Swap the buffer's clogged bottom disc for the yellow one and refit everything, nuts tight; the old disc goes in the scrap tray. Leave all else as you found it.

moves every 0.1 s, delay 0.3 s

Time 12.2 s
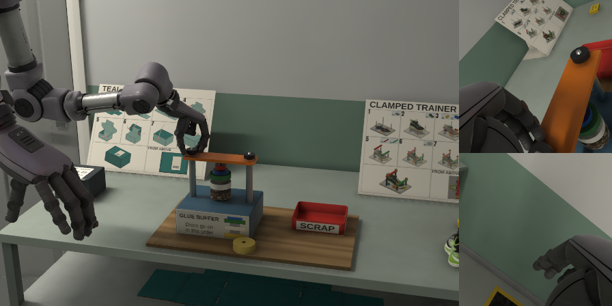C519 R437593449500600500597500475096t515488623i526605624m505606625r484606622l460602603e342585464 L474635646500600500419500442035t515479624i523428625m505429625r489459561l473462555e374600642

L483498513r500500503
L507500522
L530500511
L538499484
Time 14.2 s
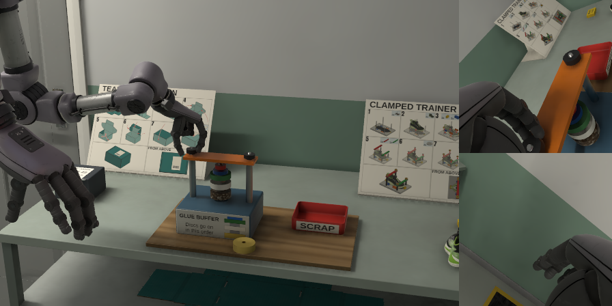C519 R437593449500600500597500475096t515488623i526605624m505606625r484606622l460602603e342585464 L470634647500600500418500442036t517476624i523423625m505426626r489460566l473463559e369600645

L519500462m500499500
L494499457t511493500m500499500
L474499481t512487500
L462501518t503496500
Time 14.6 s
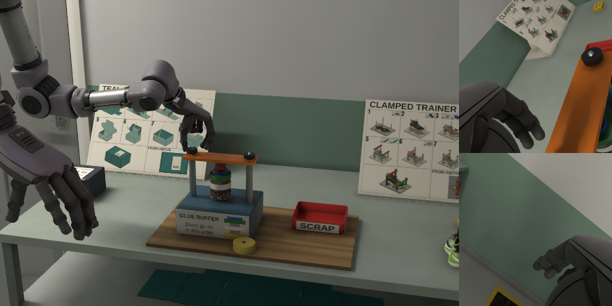C519 R436594450500600500597500475096t515488623i526605624m505606625r484606622l460602603e342585464 L478635646499600500418499442043t506488624i523429625m505430625r489460566l473463559e379600641

L479500539t500499500m500502500
L504502540t498501500i500501500m500512498
L527501516i499507499m500504499
L538498483i500501500m500501500
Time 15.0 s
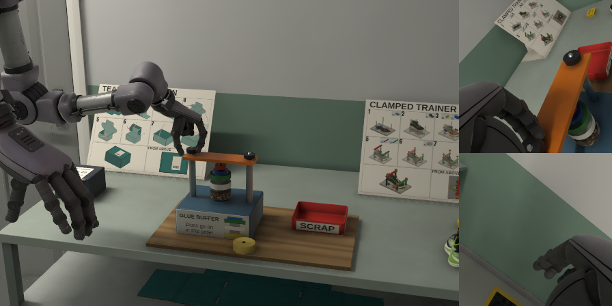C519 R437593449500600500597500475096t515488623i526605624m505606625r484606622l460602603e342585464 L470634647500600500418500442037t516476624i523423626m505426626r489460566l473463559e369600645

L520500462m500499500
L494499457t511494501
L474499481t512487500
L462501518t503496500
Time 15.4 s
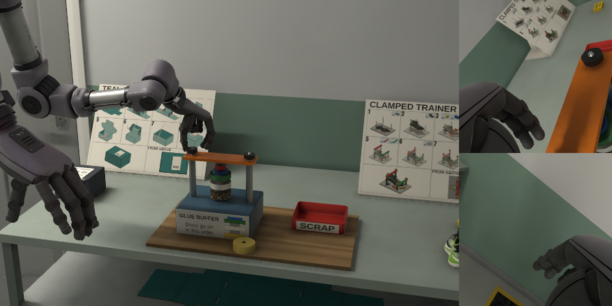C519 R437593449500600500597500475096t515488623i526605624m505606625r484606622l460602603e342585464 L479634643500600500418499442039t511483624i523429625m505429625r489460566l473463559e379600641

L480500539t500499500
L504502540t498501500m500512498
L527501516i499507499m500504499
L538498483i500502500m500501500
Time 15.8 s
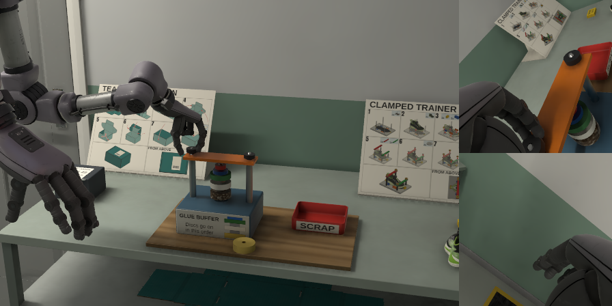C519 R437593449500600500597500475096t515488623i526605624m505606625r484606622l460602603e342585464 L470634647500600500418500442037t516476624i523423626m505426626r489460566l473463559e369600645

L519500462
L493499457t511494500
L474498481t512487500m500499500
L462501518t503496500
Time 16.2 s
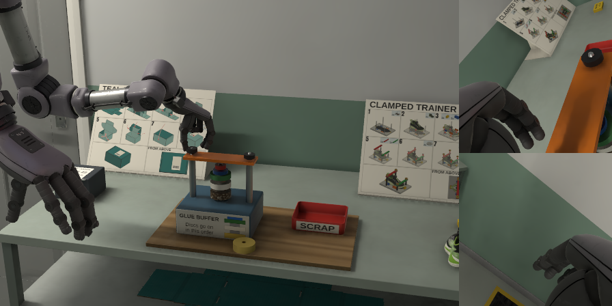C519 R436594449500600500597500475096t515488623i526605624m505606625r484606622l460602603e342585464 L478634646499600500418499442043t506488624i523429625m505430625r489460566l473463559e379600641

L479501540t500499500
L504502541t498501500i500501500m500512498
L527501516i499507499m500504499
L539498482i500501500m500501500
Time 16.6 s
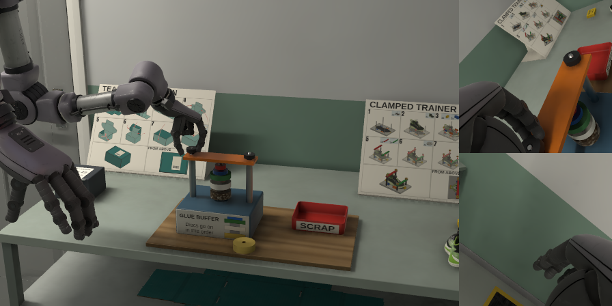C519 R437593449500600500597500475096t515488623i526605624m505606625r484606622l460602603e342585464 L470634647500600500418500442037t516476624i523423626m505426626r489460566l473463559e369600645

L520500461
L493499457t511494501
L473499482t509488500
L462501519t502497500
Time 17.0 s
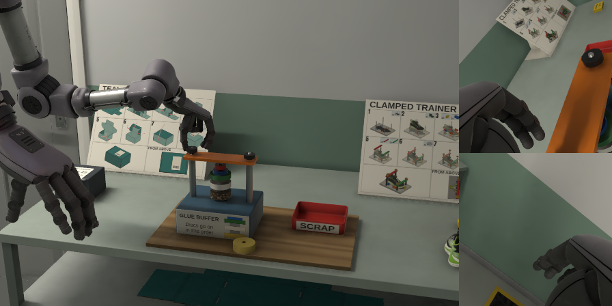C519 R436594449500600500597500475096t515488623i526605624m505606625r484606622l460602603e342585464 L479634645499600499418499442043t508487624i523429626m505429625r489460566l473463559e379600641

L479500539
L505502539t499501500m500511498
L528501515i499507499
L538498483i500501500m500501500
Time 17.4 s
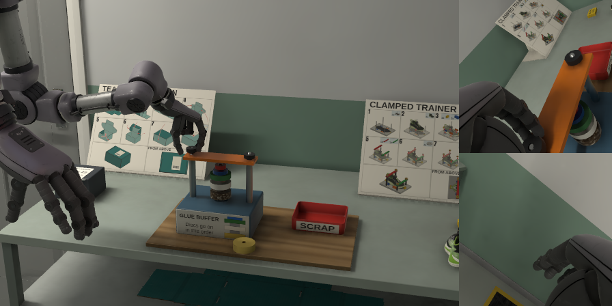C519 R437593449500600500597500475096t515488623i526605624m505606625r484606622l460602603e342585464 L469633647500600500418500442037t516477625i523424626m505427626r489460566l473463559e369600645

L519500462m500499500
L494499457t510494500
L474499482t509488499
L462501519t502497500
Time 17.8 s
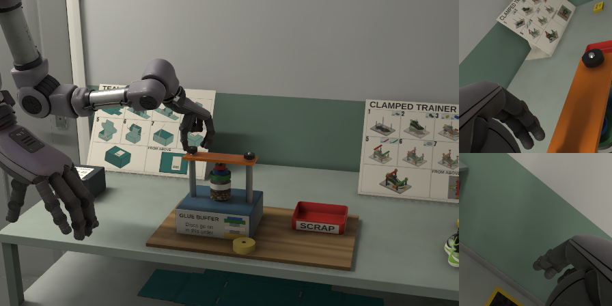C519 R436594449500600500597500475096t515488623i526605624m505606625r484606622l460602603e342585464 L478634646499600500418499442043t508488625i523429626m505430625r489460566l473463559e379600641

L479500539t500499500
L506502538m500511498
L529501514t499500500i499506499m500503500
L539498483
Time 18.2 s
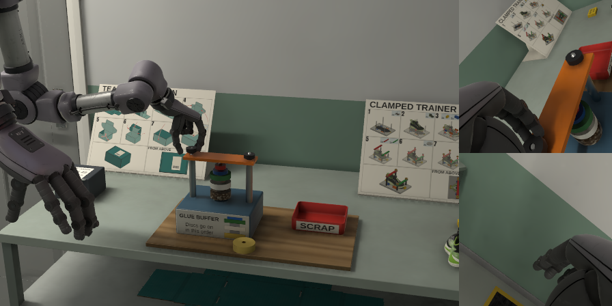C519 R437593449500600500597500475096t515488623i526605624m505606625r484606622l460602603e342585464 L469633648500600500418500442037t516477624i523424626m505427626r489460566l473463559e369600645

L519500462i500501500m500499500
L493499456
L474499481t511487500i500499500
L463502519t502497500
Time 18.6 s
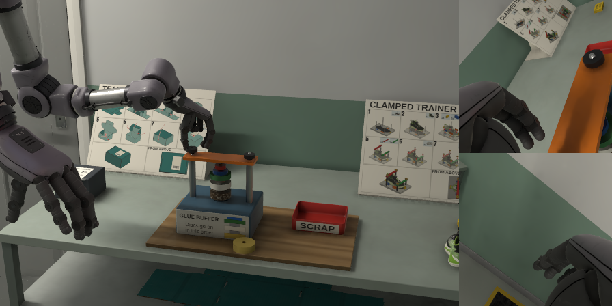C519 R436594449500600500597500475096t515488623i526605624m505606625r484606622l460602603e342585464 L478634646499600500418499442043t507488624i523430625m505430625r489460566l473463559e379600641

L479501540
L505502539m500511498
L520501517t499501500i499506499m500503500
L516499488i500502500
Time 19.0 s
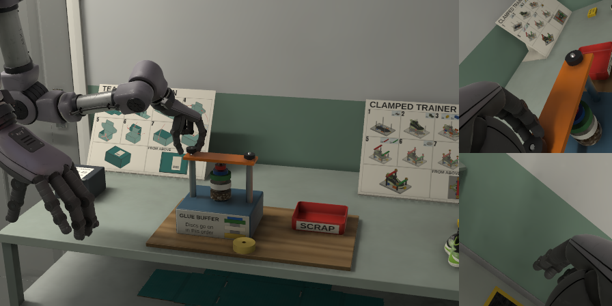C519 R437593449500600500597500475096t515488623i526605624m505606625r484606622l460602603e342585464 L469633647500600500418500442036t516477624i523424626m505427625r489460566l473463559e369600645

L502501475m500499500
L498501482
hold
L500500501
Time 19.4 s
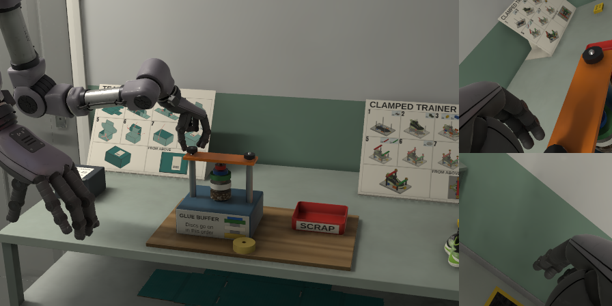C519 R436593449500600500597500475096t515488623i526605624m505606625r484606622l460602603e342585464 L474634647500600500419499442034t514479625i523429625m505430625r489460566l473463559e374600644

Li500499500
Lt500496500i500504500m500503500
Lt500495500i499505500m500504500
Lt500495500i499506500m500504500
